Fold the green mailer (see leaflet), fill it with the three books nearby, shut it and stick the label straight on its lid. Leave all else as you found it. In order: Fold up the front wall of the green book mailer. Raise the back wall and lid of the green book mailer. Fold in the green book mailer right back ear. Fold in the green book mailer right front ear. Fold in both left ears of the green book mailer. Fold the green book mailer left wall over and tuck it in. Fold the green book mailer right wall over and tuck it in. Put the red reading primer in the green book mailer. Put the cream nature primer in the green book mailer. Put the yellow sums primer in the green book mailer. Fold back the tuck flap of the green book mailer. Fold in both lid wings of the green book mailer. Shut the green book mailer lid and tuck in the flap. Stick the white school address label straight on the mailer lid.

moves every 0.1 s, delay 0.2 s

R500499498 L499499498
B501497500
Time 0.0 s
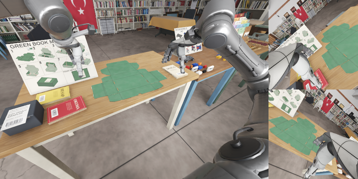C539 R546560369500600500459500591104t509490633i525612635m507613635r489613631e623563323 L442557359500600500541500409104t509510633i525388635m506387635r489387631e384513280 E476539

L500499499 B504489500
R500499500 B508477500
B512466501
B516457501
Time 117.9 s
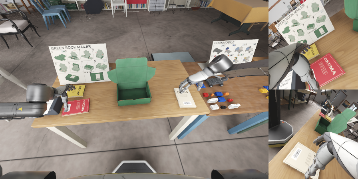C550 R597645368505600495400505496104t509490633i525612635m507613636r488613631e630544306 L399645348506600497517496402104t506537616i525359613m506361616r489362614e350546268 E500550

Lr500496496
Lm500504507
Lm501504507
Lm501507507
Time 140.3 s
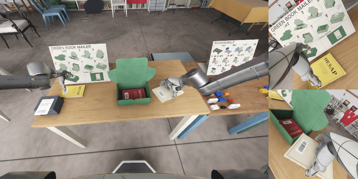C550 R556641362497600494456504590078t510496633i527622629m505559612r488621626e622527310 L379645385505600496509495401073t509505634i527375627m506456569r488375624e359547287 E500550

R447500507500509500500e471518527 Le502498505
R447499506500509500500e467516527
R448499505501510500500e459513528
R448499506501510500500e452508528
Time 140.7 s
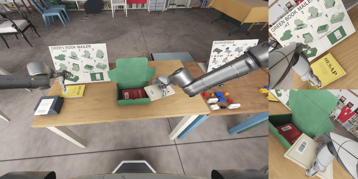C550 R537642364496600493467505594078t510496633i527622629m505559612r488621626e612533320 L379645385505600496509495401073t509505634i527375627m506456569r488375624e359547288 E500550

R448499506501509500500e448505526
R448499506501509500500
R449500506501509500500
R452502507501508500500e448509515
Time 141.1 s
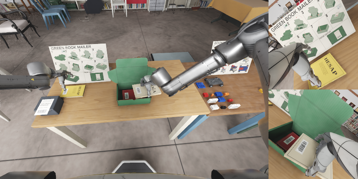C550 R514643368496600494481505598078t510496633i527622629m505559612r488621626e591537331 L379646385505600496509496401073t509505634i527375627m506456569r488375624e359547288 E500550

R464508508501506500500
R476515509
R490521506
R498522502
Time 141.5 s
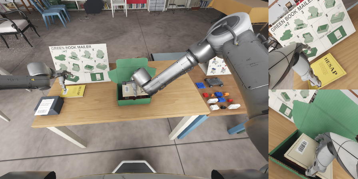C550 R498647371496600494490505599078t510496633i527622629m505559612r488621626e574542336 L380646384506600496509495401073t509505634i527375627m506456569r488375624e360547288 E500550

R501522499
R501522499e495519500
R501519499
R501516499
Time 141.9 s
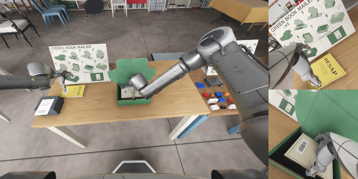C550 R497657372495600495490505599078t510496633i527622629m505559612r488621626e572551336 L380646384505600496509495401073t509505634i527375627m506456569r488375624e359547288 E500550

R501513500
R501510499
R501505499
hold
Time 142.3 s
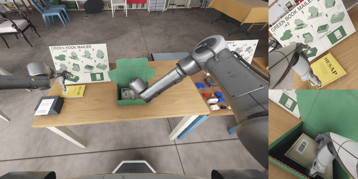C550 R497663373495600496490504599078t510496633i527622629m505559612r488621626e571557336 L380646384505600496509495401073t509505634i527375627m506456569r488375624e359547288 E500550

hold
hold
Rt499495500i500500501r500500501
Rt500501502i500500501r501500500
Rt500504502i500499500r500499500
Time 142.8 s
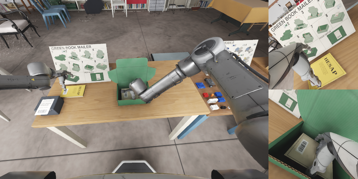C550 R497663373495600496490503599080t510495633i527622629m505559612r488621626e571557336 L380646385505600496509495401073t509505634i527375627m506456569r488375624e359547288 E500550

Rt500504502
Rt500499499r500499500
Rt499496498
hold
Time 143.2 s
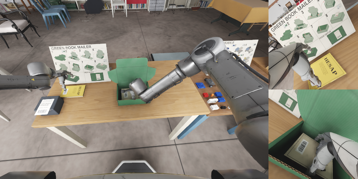C550 R497664373495600496490504599083t509491633i527622629m505559612r488621625e571557336 L380646385505600496509495401073t509505634i527375627m506456569r488375624e359547288 E500550

hold
Rt500498500
Rt500500501
Rt500501501
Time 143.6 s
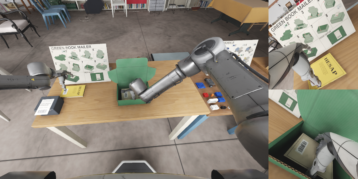C550 R497664373495600496490504599084t509490632i527622629m505559612r488621626e571557336 L380646385505600496509495401073t509505634i527375627m506456569r488375624e359547288 E500550

Rt500499500
Rt500498499 Lt499508498i499505503r499503503
Rt500496498 Lt498513496
Li499505503r499502503
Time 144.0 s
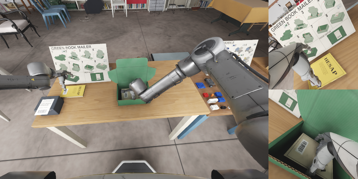C550 R497664373495600496490504599084t509490633i527622629m505559612r488621626e571557336 L380646385505600496509495401076t509509633i526377628m506456569r487376625e359547288 E500550

Rt500499499 Lr500499501
Rt500500501 Li500500501r500497500
Rt500503501 Lr500496499
Rt500504501 Li500498500r500496499
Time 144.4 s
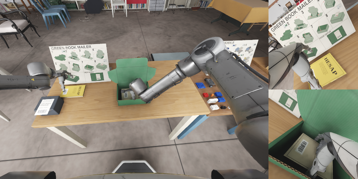C550 R497664373495600495490504599084t509490633i527622629m505559612r488621626e571557336 L380646385505600496509495401084t508518630i526379631m506456569r487375627e359547288 E500550

Rt500501500 Li500496499r500496499
Li500495498
Li500494497
Rt500498499
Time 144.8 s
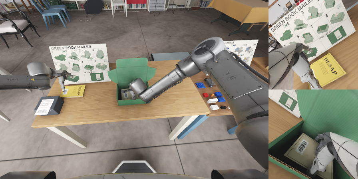C550 R497664372495600495490504599083t509491633i527622629m505559612r488621625e571557336 L380646385505600496509495401086t508518630i526375629m506456569r487371626e359547288 E500550

Rt500497499
hold
hold
Rt500498500
Rt500499500 L503498498
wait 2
